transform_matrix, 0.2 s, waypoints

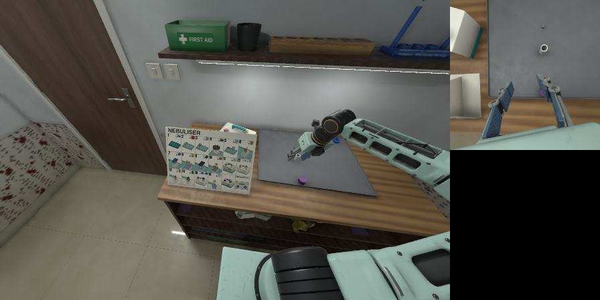R 517 -135 147, 30 7 -95, 20 -98 -1, 61. Base. Camera -1 145 690, 69 9 -72, 13 -99 0
matrix: 0.931 0.203 0.305 0.517 0.191 -0.979 0.068 -0.135 0.312 -0.005 -0.950 0.147; gripper: 0.061
base: 0.000 0.000 0.000

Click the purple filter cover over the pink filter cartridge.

matrix: 0.912 0.283 0.298 0.492 0.268 -0.959 0.092 -0.171 0.312 -0.004 -0.950 0.123
